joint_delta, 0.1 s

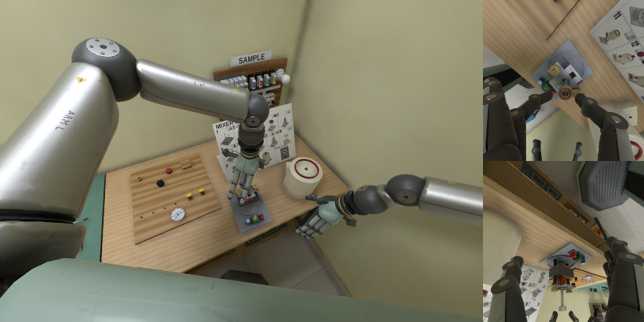R joints 92 70 -123 126 -37 -4 -29, 400 -207 947, 11 46 -88, -97 25 1, 126, tips 0 -76 145, 23 74 147, 0 74 147, -23 74 146. L joints 104 11 -114 99 -68 12 -21, 481 25 1024, -4 2 -100, 95 -31 -4, 35, tips 0 28 145, 23 -98 134, 0 -25 146, -23 -101 130. Torso joints 850. Base. Head 7 51. Camera 131 7 1571, 62 7 -78, 11 -99 0

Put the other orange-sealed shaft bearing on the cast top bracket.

Rt500500500i500500500m500501500r500499500 L503500503500497505500499t500501500i500496495m500500500r500499499 B500500500
